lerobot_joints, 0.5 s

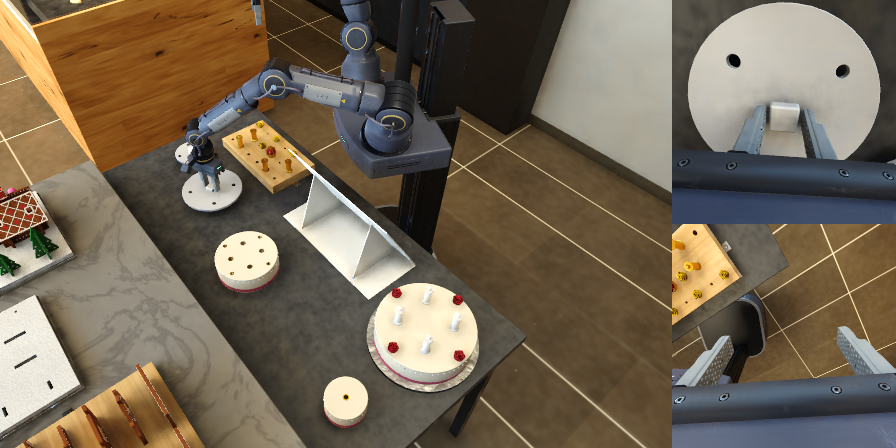R joints 23 5 1 93 -19 74 -18, 376 -424 392, 0 0 -100, 0 -100 0, 110. L joints -22 86 -27 47 10 55 58, 625 41 47, 0 0 -100, 72 -69 0, 37. Torso joints 587. Base. Camera 499 1327 1235, -15 -65 -75, -97 23 0
{"right_j1.pos": 23.4, "right_j2.pos": 5.1, "right_j3.pos": 1.0, "right_j4.pos": 93.4, "right_j5.pos": -19.3, "right_j6.pos": 74.4, "right_j7.pos": -18.3, "right_grip.pos": 100, "left_j1.pos": -21.5, "left_j2.pos": 86.2, "left_j3.pos": -27.5, "left_j4.pos": 46.7, "left_j5.pos": 10.3, "left_j6.pos": 54.7, "left_j7.pos": 57.9, "left_grip.pos": 34, "t1.pos": 587.5, "forward.pos": 0.0, "left.pos": 0.0, "turn_left.pos": 0.0}

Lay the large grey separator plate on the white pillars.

{"right_j1.pos": 23.4, "right_j2.pos": 5.1, "right_j3.pos": 1.0, "right_j4.pos": 93.5, "right_j5.pos": -19.3, "right_j6.pos": 74.3, "right_j7.pos": -18.4, "right_grip.pos": 100, "left_j1.pos": -22.3, "left_j2.pos": 84.4, "left_j3.pos": -27.6, "left_j4.pos": 47.9, "left_j5.pos": 10.1, "left_j6.pos": 55.6, "left_j7.pos": 57.9, "left_grip.pos": 0, "t1.pos": 587.6, "forward.pos": -0.1, "left.pos": 0.0, "turn_left.pos": 0.0}
